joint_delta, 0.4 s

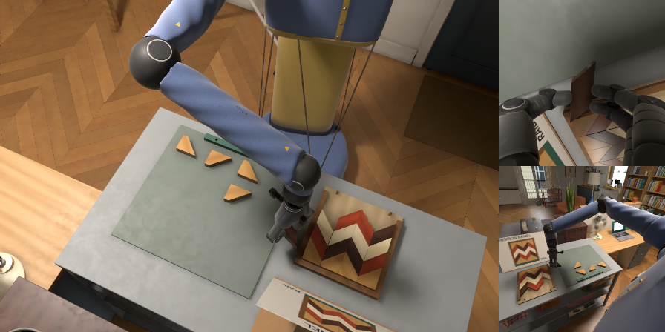R joints 93 18 -112 94 -69 0 24, 764 -8 69, 2 -1 -100, -79 62 -2, 28, tips 0 -27 159, 15 24 160, -15 24 160. Torso joints 814. Camera 1303 -52 1411, -48 -7 -88, -18 98 2

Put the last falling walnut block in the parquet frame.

R489435519542483483753485t500506497i500495498m500495498 T497
